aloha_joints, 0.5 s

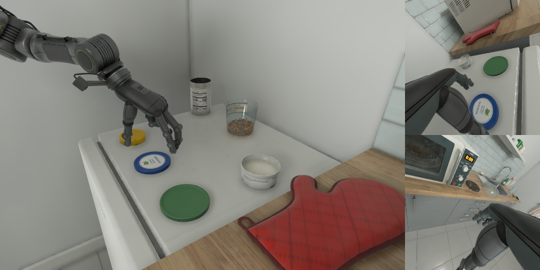R joints 28 47 96 43 -84 12, 687 -495 243, 0 0 -100, 100 0 0, 114, tips 18 -13 147, 25 124 148, 5 125 149, -15 125 145, -33 123 122. L joints -21 52 122 35 -55 23, 405 499 65, 1 0 -100, -100 0 -1, 111, tips 18 9 148, 28 -120 149, 8 -120 149, -12 -48 79, -26 -46 71. Torso joints 883. Camera 661 -26 391, -19 86 -47, 98 22 -1
[-0.358, 0.902, 2.125, 0.614, -0.967, 0.396, 0.97, 0.018, 0.009, 0.148, 0.028, -0.120, 0.149, 0.008, -0.120, 0.149, -0.012, -0.048, 0.079, -0.026, -0.046, 0.071, 0.483, 0.814, 1.675, 0.747, -1.468, 0.212, 1.00, 0.018, -0.013, 0.147, 0.025, 0.124, 0.148, 0.005, 0.125, 0.149, -0.015, 0.125, 0.145, -0.033, 0.123, 0.122, 0.883]

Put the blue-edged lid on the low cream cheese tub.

[-0.361, 0.813, 2.050, 0.588, -0.920, 0.299, 0.97, 0.018, 0.009, 0.148, 0.028, -0.120, 0.149, 0.008, -0.120, 0.149, -0.012, -0.048, 0.079, -0.025, -0.046, 0.070, 0.483, 0.813, 1.675, 0.746, -1.468, 0.212, 1.00, 0.018, -0.013, 0.147, 0.025, 0.124, 0.148, 0.005, 0.125, 0.149, -0.015, 0.125, 0.145, -0.033, 0.123, 0.122, 0.883]
